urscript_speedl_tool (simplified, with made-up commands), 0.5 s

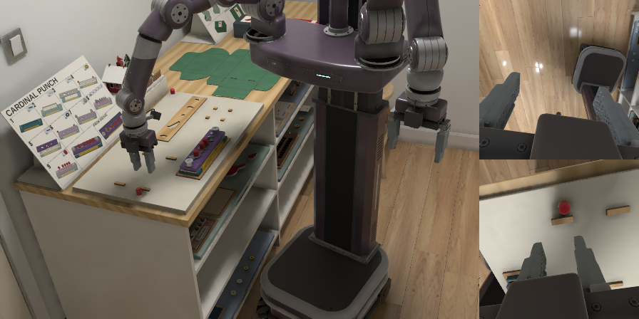R -355 948 1381, 0 100 1, -93 0 37, 37. L 334 708 1037, 0 100 0, -80 0 60, 94. Base. Camera 1048, -4 56 83, 100 7 0

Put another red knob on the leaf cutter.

right: speedl(in_tool([0.052, 0.021, 0.053, 0.00, 0.00, 0.00]), a=5)
right: rq_move(153)
left: speedl(in_tool([-0.001, 0.000, 0.000, 0.00, 0.00, 0.00]), a=5)
left: rq_move(0)
set_base([0.000, 0.000, 0.000])
